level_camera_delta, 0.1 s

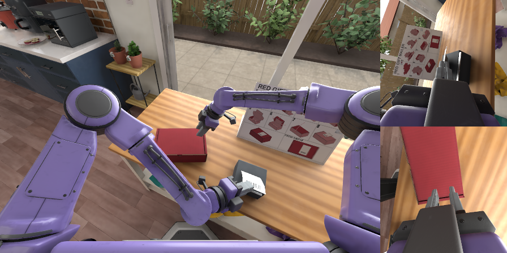R 46 510 402, -38 93 3, -1 -4 100, 29. L 196 495 148, 87 36 34, -19 88 -43, 0. Base. Head 0 50. Camera 645, 0 77 64, 100 0 0

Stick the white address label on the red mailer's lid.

R512498504500500500500 L457478533501491500501 B500500500 E501500
